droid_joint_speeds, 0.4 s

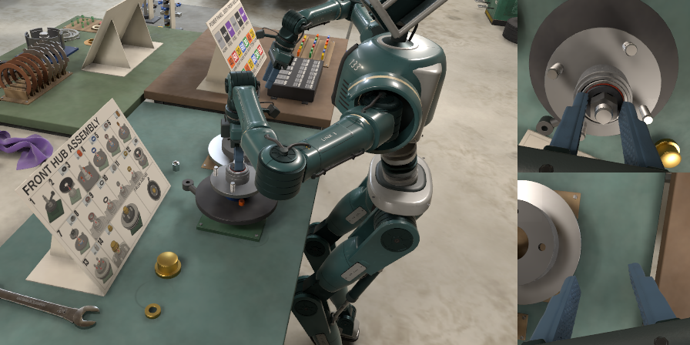R joints 110 72 -105 132 -96 73 41, 393 -246 195, 31 12 -94, 35 -94 0, 48. L joints 85 60 -79 125 -88 97 -97, 365 227 181, -1 0 -100, -31 95 0, 32. Torso joints 408. Base. Camera 126 1195 845, 15 -81 -57, -97 -23 6

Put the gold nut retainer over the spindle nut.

[0.00, 0.00, 0.00, 0.00, 0.00, 0.00, 0.00, 0.56, 0.05, 0.01, 0.04, -0.01, 0.06, 0.05, -0.01, 0.71, 0.000, 0.000, 0.000, 0.000]
